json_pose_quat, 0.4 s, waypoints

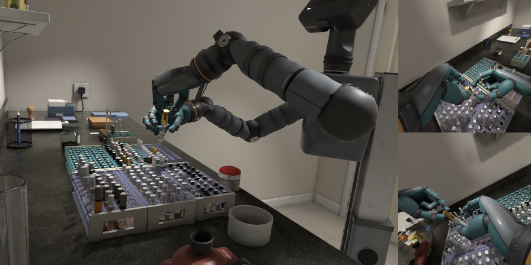R 455 246 177, -28 90 -32, 93 34 14, 28, tips 15 25 124, 24 68 126, 6 68 125, -10 40 66, -22 39 60. L 436 281 223, 27 -40 -87, -93 -33 -14, 3, tips 15 -33 124, 16 -58 125, 6 -45 63, -11 -42 56, -22 -42 50. Camera 153 969 332, 27 -94 -20, -95 -29 8
{"right": {"position": [0.455, 0.246, 0.177], "rotation": [0.440, -0.434, -0.689, -0.379], "gripper": 0.028, "thumb": [0.015, 0.025, 0.124], "index": [0.024, 0.068, 0.126], "middle": [0.006, 0.068, 0.125], "ring": [-0.010, 0.040, 0.066], "little": [-0.022, 0.039, 0.060]}, "left": {"position": [0.436, 0.281, 0.223], "rotation": [0.085, 0.782, -0.571, 0.237], "gripper": 0.003, "thumb": [0.015, -0.033, 0.124], "index": [0.016, -0.058, 0.125], "middle": [0.006, -0.045, 0.063], "ring": [-0.011, -0.042, 0.056], "little": [-0.022, -0.042, 0.050]}}

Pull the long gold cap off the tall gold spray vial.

{"right": {"position": [0.452, 0.258, 0.172], "rotation": [0.436, -0.437, -0.691, -0.376], "index": [0.023, 0.069, 0.125], "little": [-0.021, 0.038, 0.059]}, "left": {"position": [0.437, 0.280, 0.223], "gripper": 0.000, "thumb": [0.016, -0.044, 0.121], "index": [0.018, -0.049, 0.122], "middle": [0.006, -0.045, 0.062], "ring": [-0.010, -0.042, 0.056], "little": [-0.022, -0.041, 0.051]}}
